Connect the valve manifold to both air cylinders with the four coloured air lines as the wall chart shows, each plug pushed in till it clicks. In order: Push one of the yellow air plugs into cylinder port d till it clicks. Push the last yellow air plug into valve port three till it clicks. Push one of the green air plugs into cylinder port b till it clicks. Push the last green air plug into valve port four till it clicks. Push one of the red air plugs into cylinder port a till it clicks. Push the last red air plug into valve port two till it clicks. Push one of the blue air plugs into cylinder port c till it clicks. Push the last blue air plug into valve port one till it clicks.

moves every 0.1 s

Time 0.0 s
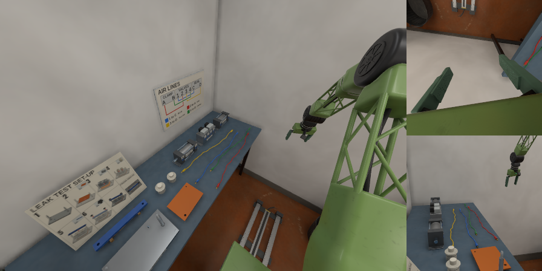C542 R668664419513597523404507526104e621521332 E537541

hold
B502500503
B507500510
B514500520
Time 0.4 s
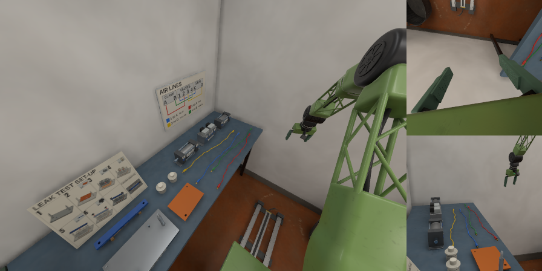C542 R668663419513596523404507526104e621521331 E537541

B521500530
B528499540
B535498548
B541497556
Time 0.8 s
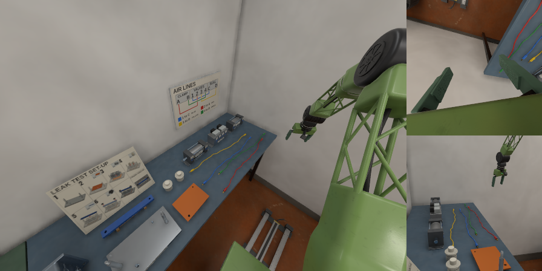C542 R668664419513596523404507526104e622521329 E537541

B547494563
B551491569
B555488573
B557484577
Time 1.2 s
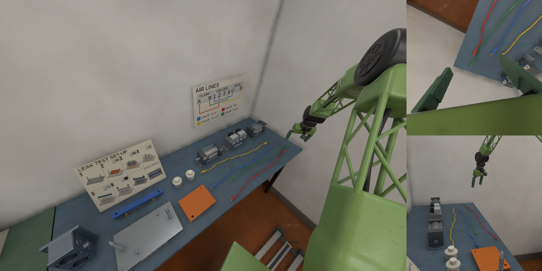C542 R668664419513597523404507526104e622521328 E537541

B558481579
B557477580
B554473579
B552471577
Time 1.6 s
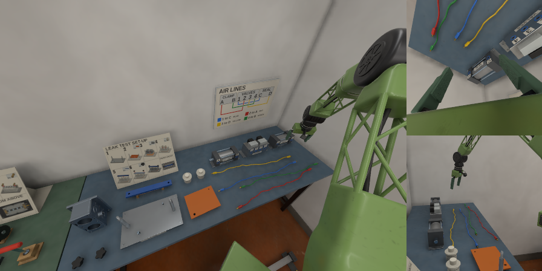C542 R668664419513597523404507526104e621521329 E537541

B548470574
B542469570
B537469565
B532471558
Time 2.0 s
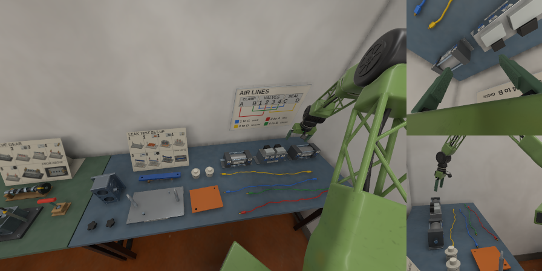C542 R668663419513597523404507526104e621521330 E537541

B526474550
B520478542
B515483533
B510488523
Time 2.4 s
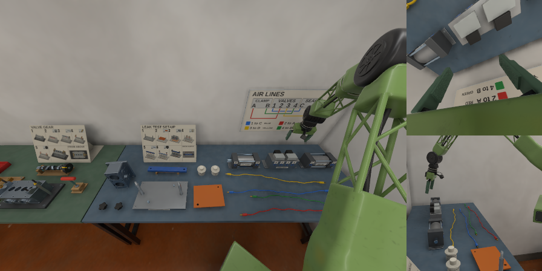C542 R668664419513597522404507526104e621521331 E537541

B505493513
hold
hold
hold
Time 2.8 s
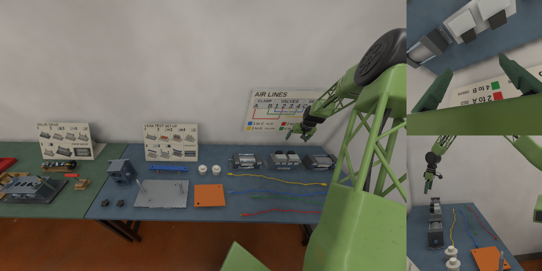C542 R668664419513597523404507526104e621521332 E537541

hold
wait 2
E488501
E462503
E429506
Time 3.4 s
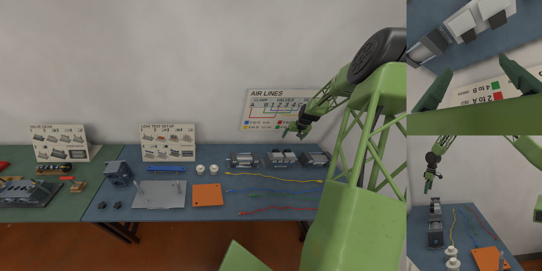C542 R658664427512597523403507521104e615521338 E534542

E397509
E373511
E361513
E362512
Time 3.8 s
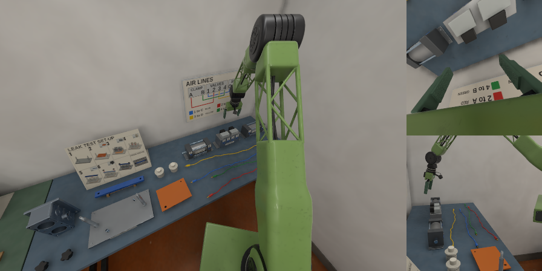C544 R543662476499597526404507472104e548520378 E506544

E377511
E404509
E440506
hold
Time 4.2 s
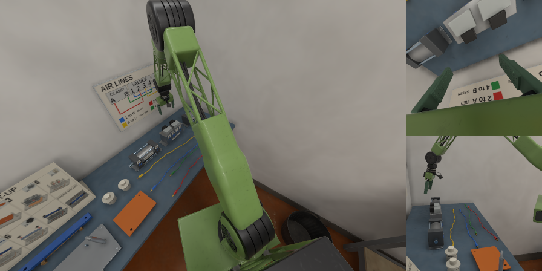C547 R428661468488597523427507432104e476519382 E479546

hold
hold
hold
hold
hold
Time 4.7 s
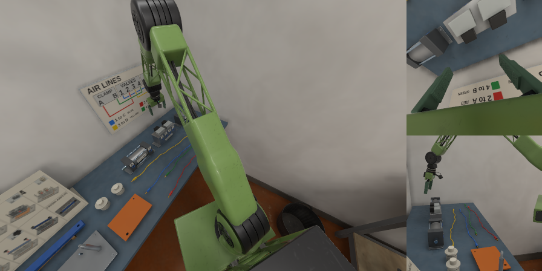C547 R418661464487597523429507430104e470519380 E477547

R505502498502495499460
R511504496504488499460
R519505493506482498460
R524506491508478497460
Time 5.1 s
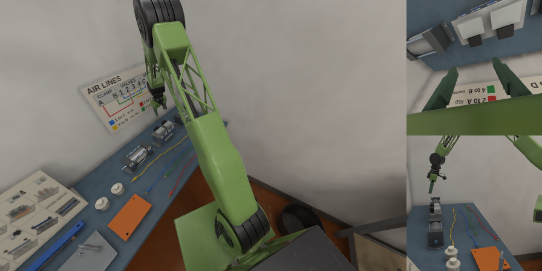C547 R424663462484595527446514417068e473517380 E477547

R528508488510474495460
R532509487511471493463
R533508487512471492500
R531507488512472491500
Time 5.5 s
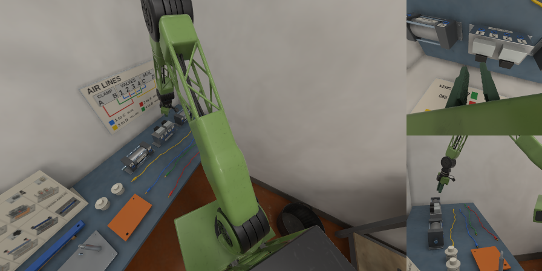C547 R438667457481592535487533407024e479512379 E477547

R526508490510474491500
R522508492509477492500
R522507494509478491500
R523508495510477489500
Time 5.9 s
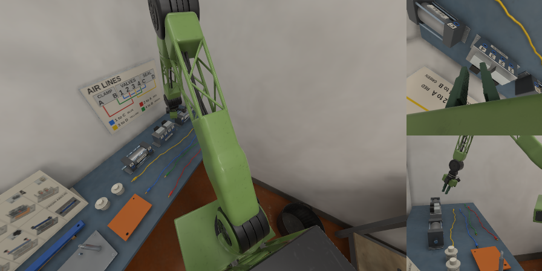C547 R448670453479589541524545414024e484511380 E477547

R525511497512474487500
R524513500512473487500
R521514502511473486500
R520516505511474485500
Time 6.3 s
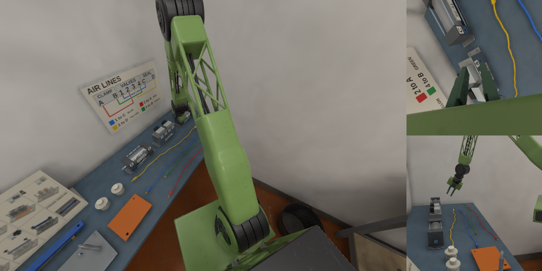C547 R458676453479585548565549441024e488513384 E477547

R520518508511474484500
R519520511511474483500
R520523513510475482500
R519525514510475482500
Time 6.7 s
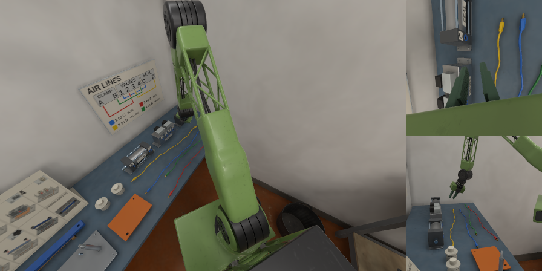C547 R466685458481582553592534479024e490521392 E477547

R519525514509476482500
R518525513507479482500
R515523510505481484500
R513520508504484487500
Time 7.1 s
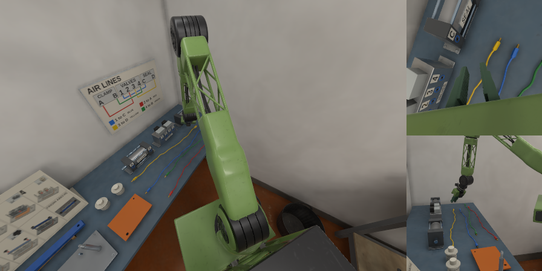C547 R474696463484582556599511512024e492530402 E477547

R511516506503488489500
R507512503502492492500
R504508501501495495500
R503504501
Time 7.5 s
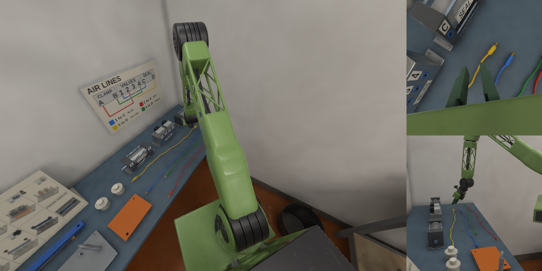C547 R477700465487582556597500523024e493535406 E477547

hold
hold
R500501501500505500500
R502504504500511500500
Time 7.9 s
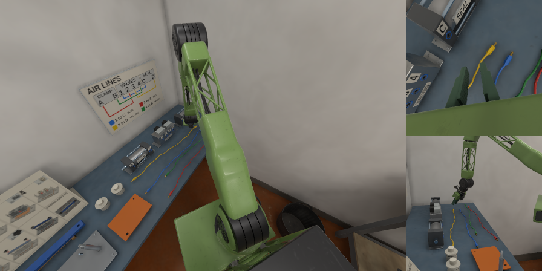C547 R477701465490582557598500518024e492536406 E477547

R503507506500517500500
R505508507501521500500
R505509508502523500500
R504509508501524500500
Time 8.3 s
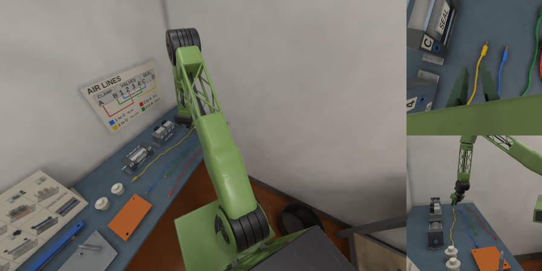C547 R479705468507581558599501487024e485540407 E477547

R505509508501524499500
R505509508501524499500
R505509508501524499500
R505508508501523499500
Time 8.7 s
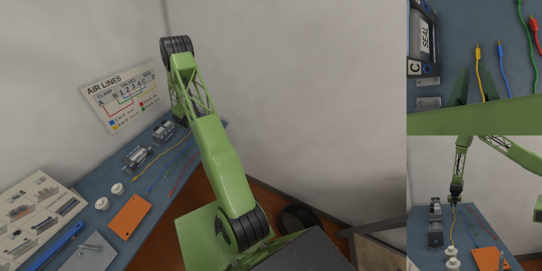C547 R481708472528580553588500453024e478546408 E477547

R507509508501518499500
R509510509501513499500
R510508509501508500500
R508507508500503500500
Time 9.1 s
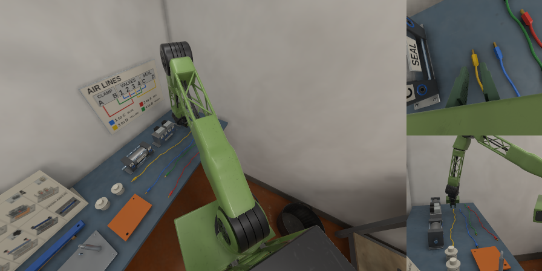C547 R485712476537580548579500438024e476552411 E477547

R505504505
hold
hold
hold
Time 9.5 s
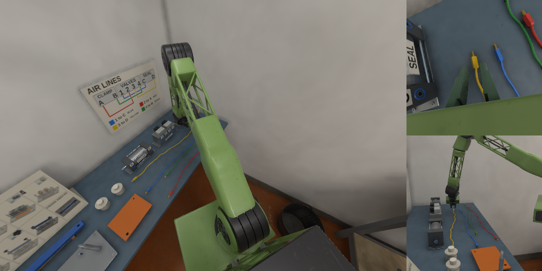C547 R486713477537580548579500438024e477553412 E477547

R504507505500499500500
R507514510
R508518511
R506516508
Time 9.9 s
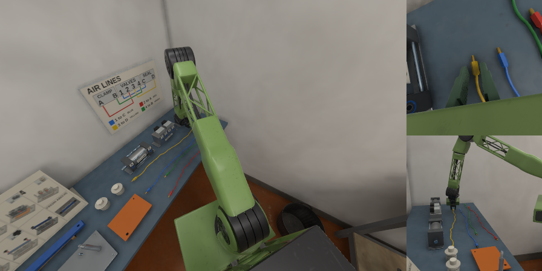C547 R489719480537580548579500439024e479558415 E477547

R504510505
R502505502
R500502500
R500501500
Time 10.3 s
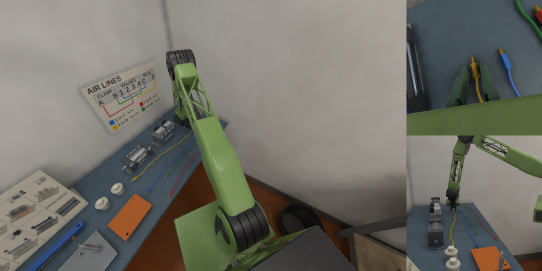C547 R489721481537580548579500439024e480561417 E477547

hold
hold
R500500500500500500476
hold
hold
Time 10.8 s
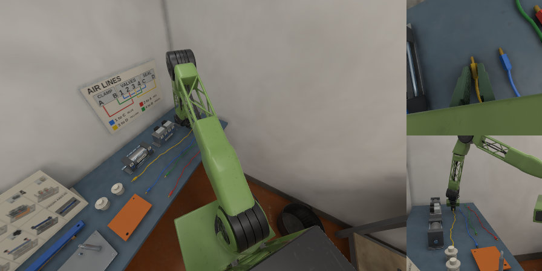C547 R489721481537580548579500439014e480561417 E477547

hold
hold
hold
R500498501500499500500
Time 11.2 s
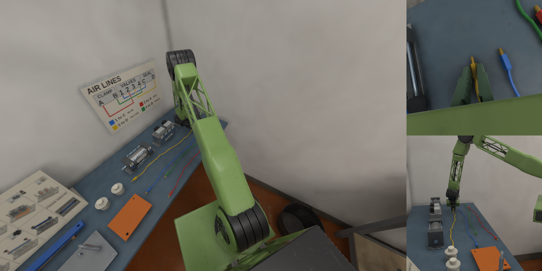C547 R489721481537580548579500439013e480561417 E477547

R499488502500494499500
R498477505499487499500
R499472509499480498500
R502473513499476497500
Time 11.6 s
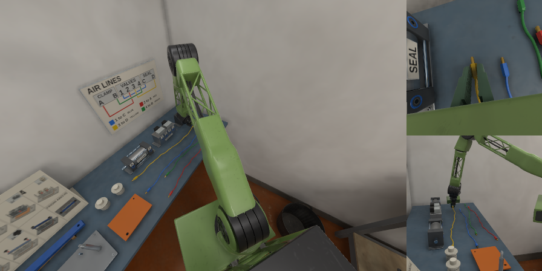C547 R489713484529579553589498455013e484553415 E477547

R502479517499474497500
R503484517499473497500
R504489518499474498500
R503492518499475498500
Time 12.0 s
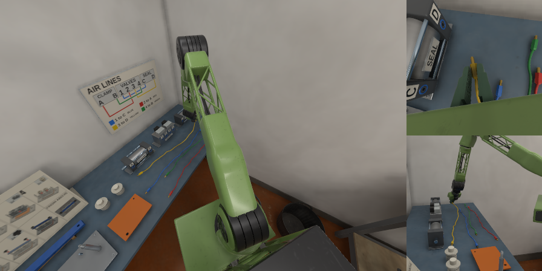C547 R490705491511579560599492492013e495546414 E477547

R503494517500476498500
R503495515501478498500
R503495514501479498500
R502496513500481498500
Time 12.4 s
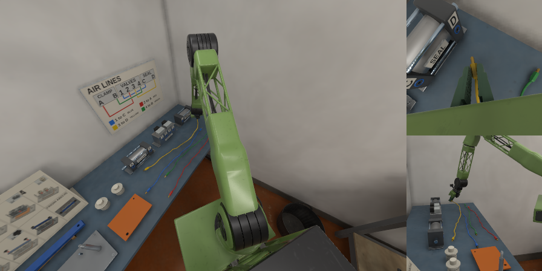C547 R491702498493579561596488526013e505545417 E477547

R502497512500482498500
R502498512501482498500
R501499512501482499500
R500501512501482499500
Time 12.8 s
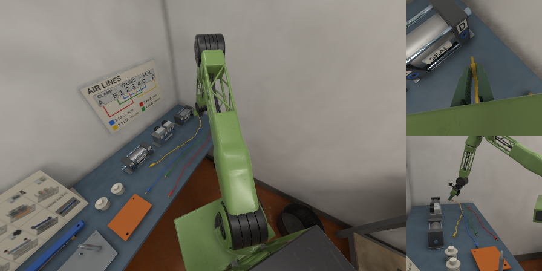C547 R492701503479579558585485551013e513547419 E477547

R500502511502482498500
R499505512502482499500
R498507511502481499500
R497509512502481499500
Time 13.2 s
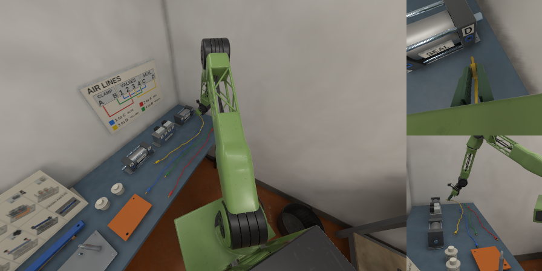C547 R492704508466578552568482571013e520551422 E477547

R495510514502482499500
R493511514501485499500
R490509512501491499500
R491505510
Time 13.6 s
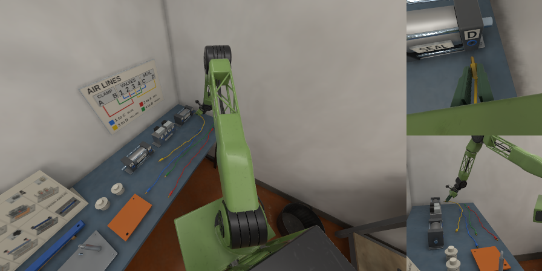C547 R489708514457578545551479584013e522559427 E477547

R494501505
hold
R500500500
hold
hold
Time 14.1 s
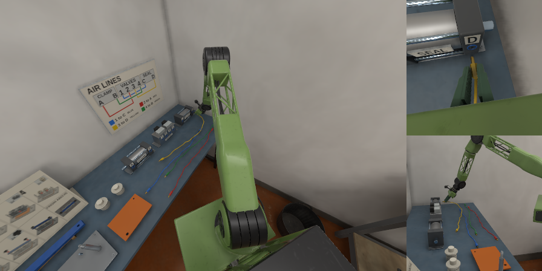C547 R488708515457578546551479584013e521560427 E477547

hold
hold
R497500504500499500500
R495501509
R493502509
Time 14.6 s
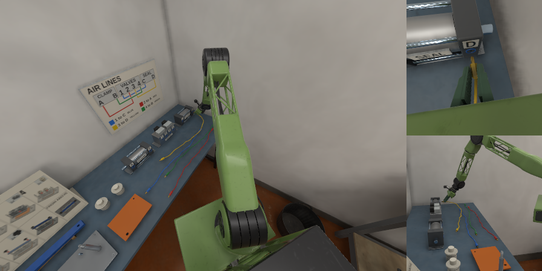C547 R486709518456578545550479584013e521561428 E477547

R491501506
R491499505
R491499505
R491500506
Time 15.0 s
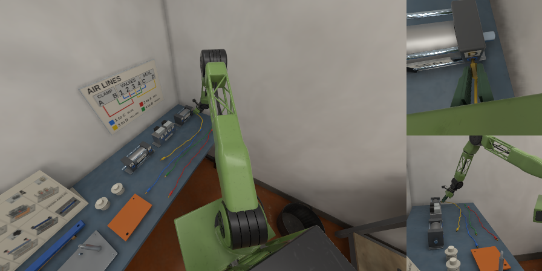C547 R482709520457578545550479584013e518563428 E477547

R490500506
R491500506500500500500
R491500506
R492500506
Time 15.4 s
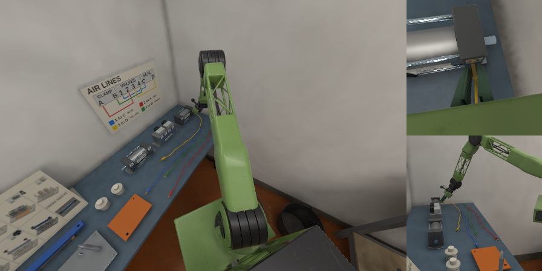C547 R480709521457579544550479584013e516564429 E477547

hold
R498500502
R502499500
hold
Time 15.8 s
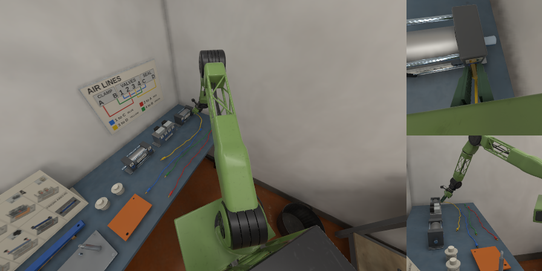C547 R481709521457578545550479584013e517563428 E477547

hold
R500500499500499500511
hold
R501500500
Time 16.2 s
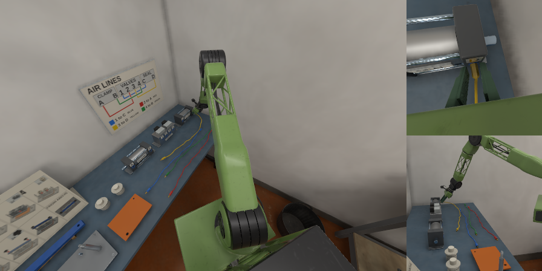C547 R481709521457578545549479584024e517564428 E477547

hold
R501498500
R503488498
R504478493500499500500
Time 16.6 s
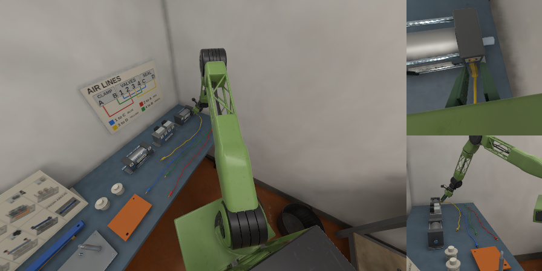C547 R482705520456578545549479585024e517562427 E477547

R502475478499495501500
R497480464498490501500
R492488453497486500500
R488495446497483500500
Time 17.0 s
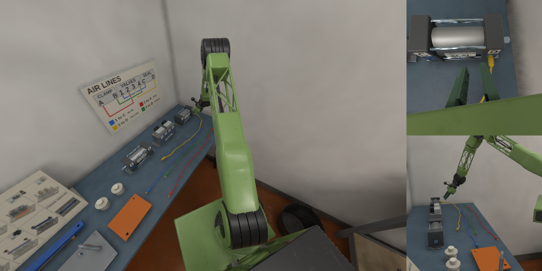C547 R479698504450579535535481592024e519550422 E477547

R486499444497482501500
R485499445496483501500
R484500445496483500500
R482501445496482500500
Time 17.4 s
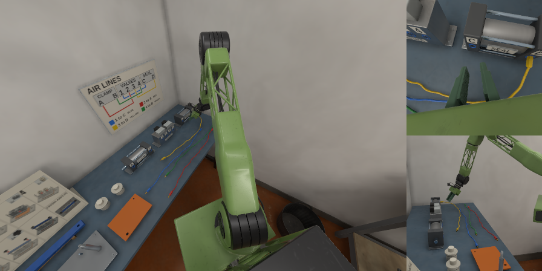C547 R473697480442580518511486598024e517544418 E477547

R479502446496483500500
R478503446497483499500
R477504447497484499500
R477504448496484500500
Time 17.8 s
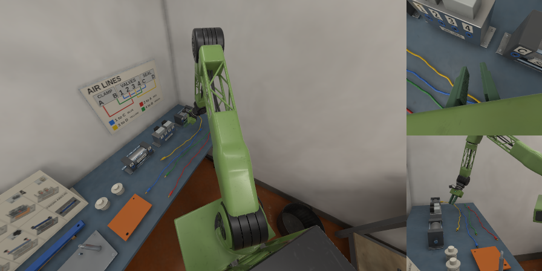C547 R463698457441581500487490599024e510540414 E477547

R477504448496484499500
R476504449497484499500
R476504449497484499500
R477505449497485499500
